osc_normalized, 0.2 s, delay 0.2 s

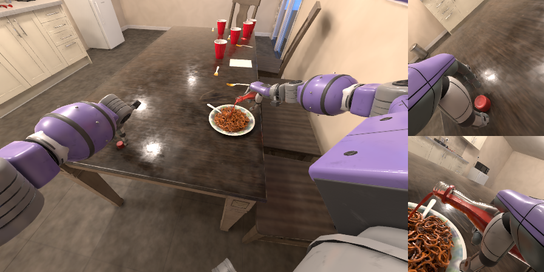R 558 -550 70, 43 11 -90, 90 3 43, 11, tips 13 0 124, 19 29 100, 6 23 79, -7 22 77. L 679 25 35, 0 0 -100, -82 -58 0, 48, tips 14 -15 125, 24 -77 125, 6 -78 126, -10 -41 64. Camera 165 -44 505, 55 -37 -75, -56 -83 0

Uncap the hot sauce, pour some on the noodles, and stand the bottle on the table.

[0.000, 0.000, 0.000, 0.000, 0.000, 0.000, 0.82, 0.000, 0.000, 0.000, 0.000, 0.000, 0.000, 0.000, 0.000, 0.000, 0.000, 0.000, 0.000, 0.010, 0.059, 0.127, 0.000, 0.000, 0.000, 0.04, 0.000, 0.000, 0.000, 0.000, 0.000, 0.000, 0.000, 0.000, 0.000, 0.000, 0.000, 0.000]
